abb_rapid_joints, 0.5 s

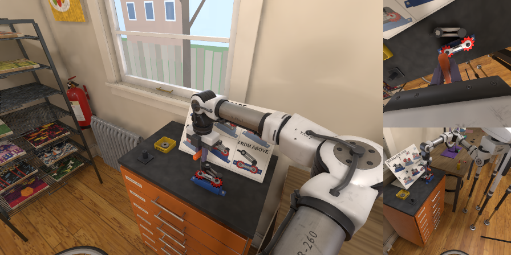R joints 64 109 -92 98 -71 85 83, 741 -117 143, 1 0 -100, -76 -65 -1, 15. Torso joints 688. Base. Head -8 33. Camera 258 -12 595, 83 -12 -55, -14 -99 0
MoveAbsJ [63.7,109.4,-91.6,98.4,-71.2,85.4,83.4], vmax, fine, tool0;
g_MoveTo 15.1;
Set_torso [687.6];
Set_base [0.0,0.0,0.0];
Set_head [-7.9,33.1];

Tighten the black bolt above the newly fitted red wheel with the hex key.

MoveAbsJ [63.5,106.9,-88.7,97.7,-73.3,88.8,76.0], vmax, fine, tool0;
g_MoveTo 0.0;
Set_base [-0.1,0.0,0.0];
